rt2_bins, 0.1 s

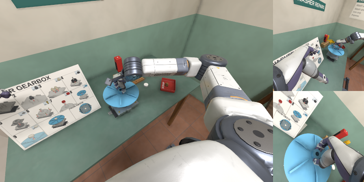R 517 -146 162, -1 0 -100, 98 18 -1, 29, tips 15 22 124, 24 67 125, 6 66 125, -10 43 56, -22 42 51. L 479 279 328, -32 -66 -68, -87 49 -7, 96, tips 15 12 123, 21 -104 125, 4 -106 125, -13 -107 122, -28 -104 102. Base. Head -28 48. Camera 120 -37 596, 59 -31 -74, -47 -88 0

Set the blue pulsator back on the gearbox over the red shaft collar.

0 128 128 126 128 128 128 218 127 128 128 128 128 128 128 128 128 128 128 128 128 128 128 128 128 128 128 128 128 0 128 128 128 128 128 128 128 128 128 128 128 128 128 128 128 128 128 128 128 128
